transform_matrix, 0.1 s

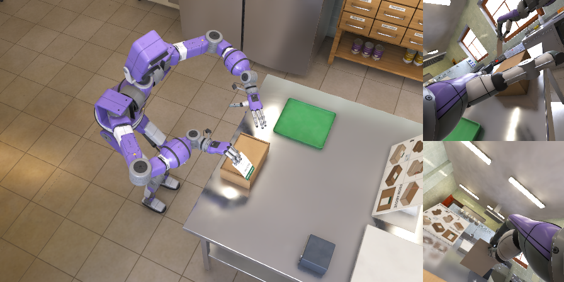R 633 -133 210, 82 -5 -57, 57 -3 82, 0, tips 15 40 123, 21 51 125, 4 52 125, -12 47 121. L 584 195 74, 23 -29 -93, -59 72 -37, 96, tips 122 -2 32, 29 -147 92, 1 -148 107, -16 -141 102. Base. Camera 986 -1029 1753, -27 50 -82, 90 43 -3
right matrix: 0.064 0.568 0.821 0.633 0.998 -0.034 -0.054 -0.133 -0.003 0.822 -0.569 0.210; gripper: 0.000; thumb: 0.015 0.040 0.123; index: 0.021 0.051 0.125; middle: 0.004 0.052 0.125; ring: -0.012 0.047 0.121
left matrix: -0.776 -0.586 0.235 0.584 -0.631 0.721 -0.285 0.195 -0.002 -0.369 -0.929 0.074; gripper: 0.096; thumb: 0.122 -0.002 0.032; index: 0.029 -0.147 0.092; middle: 0.001 -0.148 0.107; ring: -0.016 -0.141 0.102
base: 0.000 0.000 0.000

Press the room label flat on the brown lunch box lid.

right matrix: 0.038 0.574 0.818 0.623 0.999 -0.024 -0.029 -0.080 0.003 0.818 -0.575 0.210; gripper: 0.001; thumb: 0.015 0.050 0.120; index: 0.020 0.044 0.122; middle: 0.004 0.049 0.123
left matrix: -0.776 -0.585 0.235 0.583 -0.631 0.721 -0.286 0.195 -0.002 -0.370 -0.929 0.074; thumb: 0.122 -0.001 0.032; index: 0.028 -0.147 0.093; middle: 0.002 -0.148 0.108
